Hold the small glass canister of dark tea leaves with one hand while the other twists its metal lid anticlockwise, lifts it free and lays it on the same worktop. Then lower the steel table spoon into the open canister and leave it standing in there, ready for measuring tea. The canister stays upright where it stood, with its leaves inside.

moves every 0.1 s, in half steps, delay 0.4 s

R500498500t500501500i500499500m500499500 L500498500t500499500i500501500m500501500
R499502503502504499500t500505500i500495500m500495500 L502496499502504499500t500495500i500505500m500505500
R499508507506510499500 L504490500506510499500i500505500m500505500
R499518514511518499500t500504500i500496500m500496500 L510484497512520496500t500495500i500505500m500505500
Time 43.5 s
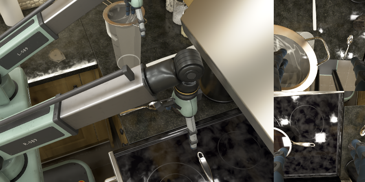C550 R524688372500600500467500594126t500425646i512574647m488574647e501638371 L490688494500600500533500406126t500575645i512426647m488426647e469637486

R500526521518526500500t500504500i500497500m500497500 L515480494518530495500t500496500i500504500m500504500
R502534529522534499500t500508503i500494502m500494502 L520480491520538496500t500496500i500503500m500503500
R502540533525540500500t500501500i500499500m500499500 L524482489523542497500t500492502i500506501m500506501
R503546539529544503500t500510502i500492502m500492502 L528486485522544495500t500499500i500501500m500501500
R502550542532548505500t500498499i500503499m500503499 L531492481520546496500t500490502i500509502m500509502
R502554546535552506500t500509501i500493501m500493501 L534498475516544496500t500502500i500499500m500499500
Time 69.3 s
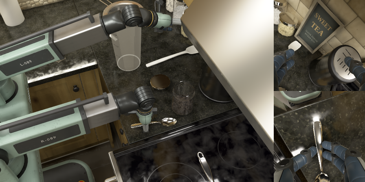C550 R495759421499598521495479598009t500487646i512513647m488514647e473699399 L534690489575552541566449445103t500561645i512441647m488440646e464665460

R500484500i500491497m500486494
R500474500t500507497i500491497m500490496
R498464501m500491497
R498458501t500508497
R497460499t500509496
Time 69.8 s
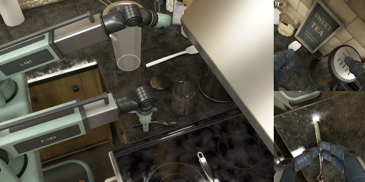C550 R495759421499598521494479598000t500494642i512509645m488509645e473698399 L534690489575552541566449445103t500561645i512441647m488440646e464665461

R500470500
Ri500491497m500490496
hold
R500498500
hold
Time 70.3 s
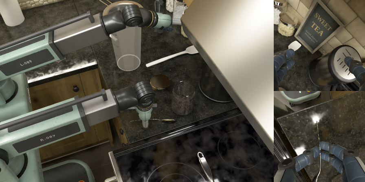C550 R495752421499598521495479598000t500494643i512508645m488508645e473693399 L534690489575552541566449445103t500561645i512441647m488440646e464665460

Rt500510496i500490496
hold
hold
R499500498
hold
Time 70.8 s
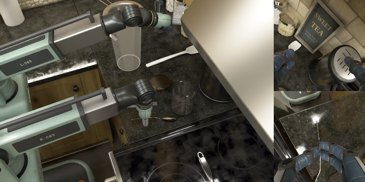C550 R495750421499598521495479598000t500494643i512507646m488508645e473691399 L534690489575552541566449445103t500561645i512441647m488440646e464665460

hold
R500498500
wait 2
R507484505504506500500
R515468510511514499500
R523446517518526500500
R530430522526536502500
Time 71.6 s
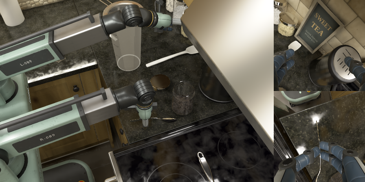C550 R495750421499598521495479598000t500494644i512507646m488508645e473692399 L534690489575552541566449445103t500561645i512441647m488440646e464665460

R537418526532544505500
R543410529538550511500
R548404535541554517500
R552400538545554524500
R556400541547552529500t500511495i500489495m500489495
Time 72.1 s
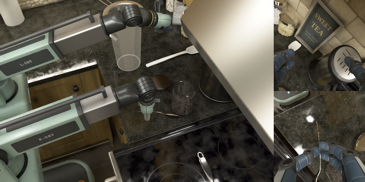C550 R500741424503595532511468594000t500494644i512507646m488508645e474687397 L534690489575552541566449445103t500561645i512441647m488440646e464665460

R556402541549550533500
R558406544551546536500
R558414544552542538500
R558422544551536541500
R558432541549534542500
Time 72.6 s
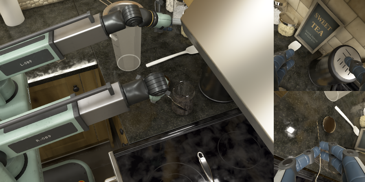C550 R511720433507581559551447567000t500494644i512507646m488508645e482676391 L534690489575552541566449445103t500561645i512441647m488440646e464665460

R557446538548532547500
R556460533545532551500
R551474527541532555500
R547486520535530556500
R538496516527524551500
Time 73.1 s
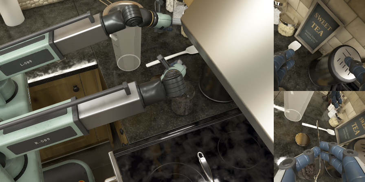C550 R524702443507555583582450526000t500494644i512507646m488508645e494672387 L534690489575552541566449445103t500561645i512441647m488440646e464665460

R531502511521518543500
R519502506512512527500
hold
hold
hold
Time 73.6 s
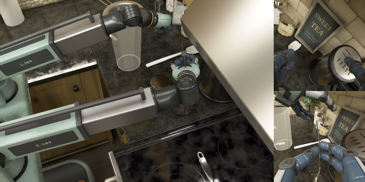C550 R535697448508534594599485497000t500494644i512507646m488508645e504679387 L534690489575552541566449445103t500561645i512441647m488440646e464665460

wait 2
R502504499504500500500
R506512499511500499500
R511534499517500498500
R514556501521500498500
R511578503517500498500
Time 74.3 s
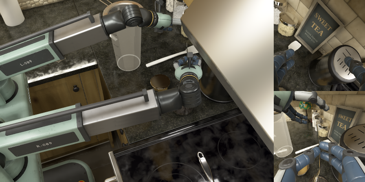C550 R536698449509531594599494492000t500494644i512507646m488508645e506681387 L534690489575552541566449445103t500561645i512441647m488440646e464665460

R507590505
R501590506
R498584505
R498568505
R499552503
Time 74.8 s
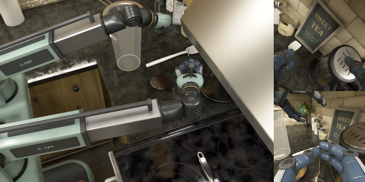C550 R539706449509520597599493492000t500494644i512507646m488508645e508694385 L534690489575552541566449445103t500561645i512441647m488440646e464665460

R499534503
R498520501
R498508501
hold
hold
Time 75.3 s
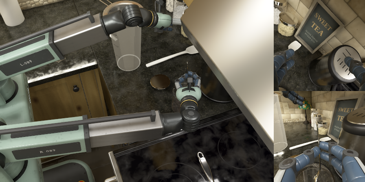C550 R539724450510519598599493492000t500494644i512507646m488508645e509709386 L534690489575552541566449445103t500561645i512441647m488440646e464665460

hold
Rt500507497i500492496m500493497
R499496498t500502499i500498499m500498499
Rt500498500i500502500m500502500 L500498500
R499496498t500496500i500504500m500504500
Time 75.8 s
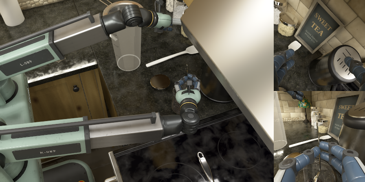C550 R539726450510519598599493492000t500494644i512507646m488508645e509711386 L534690489575552541566449445103t500561645i512441647m488440646e464665460

R500494496t500493500i500507500m500507500
R498492492t500479501i500519501m500519501
R498488483t500474501i500524501m500524501
R496482471
R495470453i500511500
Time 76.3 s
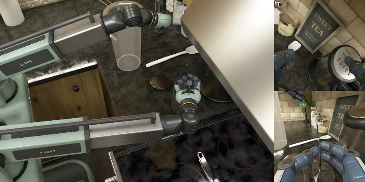C550 R539726450510519598599493492002t500491644i512509646m488510646e509711386 L534690489575552541566449445103t500561645i512441647m488440646e464665460

R493460436t500496500
R492452425m500502500
R492452422
R494454429
R493462440
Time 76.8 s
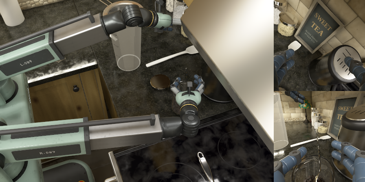C550 R538723445510519598599493492053t500464645i512534647m488534647e508709382 L534690489575552541566449445103t500561645i512441647m488440646e464665460

R494470455
R496480471
R499488485
hold
hold
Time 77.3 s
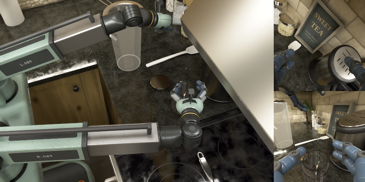C550 R537714429510519598599493491055t500463645i512535647m488536647e506701369 L534690489575552541566449445103t500561645i512441647m488440646e464665460

hold
hold
hold
hold
hold
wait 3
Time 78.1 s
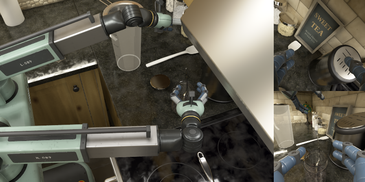C550 R537711426510519598599493492055t500463645i512535647m488536647e506699365 L534690489575552541566449445103t500561645i512441647m488440646e464665460

hold
hold
hold
hold
hold
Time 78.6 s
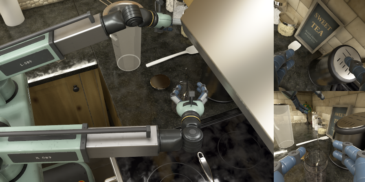C550 R537711426510519598599493492055t500463645i512535647m488536647e506699365 L534690489575552541566449445103t500561645i512441647m488440646e464665460

hold
hold
hold
hold
hold
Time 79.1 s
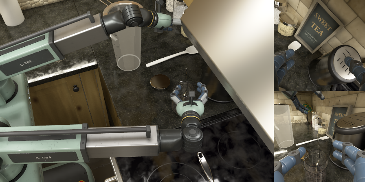C550 R537711426510519598599493492055t500463645i512535647m488536647e506699365 L534690489575552541566449445103t500561645i512441647m488440646e464665460

done
